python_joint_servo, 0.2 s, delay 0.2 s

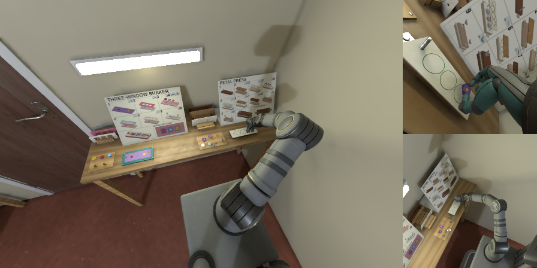R joints 64 50 29 93 -17 8 -37, 489 -327 859, -3 -21 -98, 100 -4 -2, 12, tips 14 21 90, 14 55 92, 5 37 57. Torso joints 577. Base. Camera 12 138 1543, 59 -16 -79, -26 -96 0
arm.servo_j([1.116, 0.868, 0.499, 1.625, -0.297, 0.137, -0.639])
arm.gripper.move(0.012)
arm.move_thumb(0.014, 0.021, 0.090)
arm.move_index(0.014, 0.055, 0.092)
arm.move_middle(0.005, 0.037, 0.057)
torso.move(0.577)
base.move(0.000, 0.000, 0.000)

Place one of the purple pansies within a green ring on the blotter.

arm.servo_j([1.102, 0.903, 0.475, 1.609, -0.300, 0.107, -0.635])
arm.gripper.move(0.010)
arm.move_thumb(0.014, 0.022, 0.090)
arm.move_index(0.014, 0.053, 0.091)
arm.move_middle(0.005, 0.037, 0.058)
